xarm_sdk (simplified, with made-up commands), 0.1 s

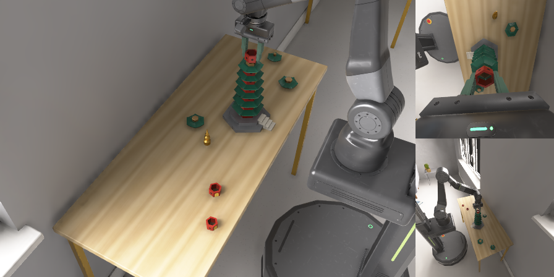R 470 -117 983, 0 0 -100, 100 -2 0, 38. Base. Camera 59 966 1852, 31 -60 -74, -89 -47 0
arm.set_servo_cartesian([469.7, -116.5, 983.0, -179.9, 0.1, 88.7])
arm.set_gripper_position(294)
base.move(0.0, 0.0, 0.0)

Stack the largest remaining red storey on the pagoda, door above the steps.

arm.set_servo_cartesian([469.6, -117.2, 973.4, -179.9, 0.1, 88.7])
arm.set_gripper_position(234)
